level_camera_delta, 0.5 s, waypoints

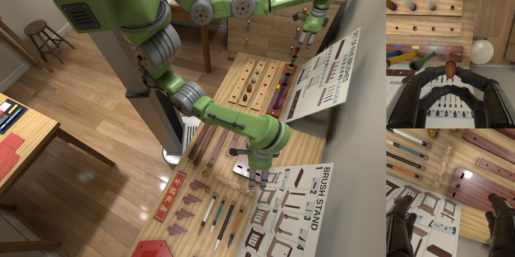R 118 688 211, 0 100 0, 7 0 100, 126, tips 18 -74 147, 18 74 147, -18 74 147, -18 -74 147. L 431 687 790, -4 100 -1, 45 2 89, 9, tips 18 12 145, 18 -13 145, -18 -5 142, -18 5 142. Base. Camera 866, -13 87 48, 99 15 0

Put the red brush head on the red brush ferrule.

R500500500i500500500m500500500r500500500 L498514500499500497491t500468479i500544469m500534474r500465473 B500500501
